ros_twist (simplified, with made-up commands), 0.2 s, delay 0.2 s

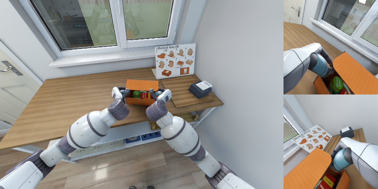R 655 -121 121, 81 27 -52, 32 -95 2, 0, tips 22 49 153, 25 69 155, 9 55 79. L 663 110 119, 72 -44 -53, -52 -85 0, 0, tips 22 -47 153, 27 -74 156, 8 -55 79. Base. Head 0 48. Camera 172 -1 621, 67 0 -74, 0 -100 0

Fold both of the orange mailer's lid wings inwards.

right_twist: {linear: {x: 0.000, y: 0.000, z: 0.000}, angular: {x: 0.00, y: 0.00, z: 0.00}}
right_gripper: {position: 0.000}
right_thumb: {thumb_x: 0.000, thumb_y: 0.000, thumb_z: 0.000}
right_index: {index_x: 0.000, index_y: 0.000, index_z: 0.000}
right_middle: {middle_x: 0.000, middle_y: 0.000, middle_z: 0.000}
left_twist: {linear: {x: -0.031, y: 0.061, z: 0.023}, angular: {x: 0.10, y: 0.08, z: -0.64}}
left_gripper: {position: 0.017}
left_thumb: {thumb_x: -0.003, thumb_y: 0.037, thumb_z: 0.003}
left_index: {index_x: -0.016, index_y: -0.034, index_z: -0.003}
left_middle: {middle_x: 0.000, middle_y: -0.001, middle_z: 0.021}
cmd_vel: {linear: {x: 0.000, y: 0.000}, angular: {z: 0.00}}
head: {pan: 0.00, tilt: 0.00}
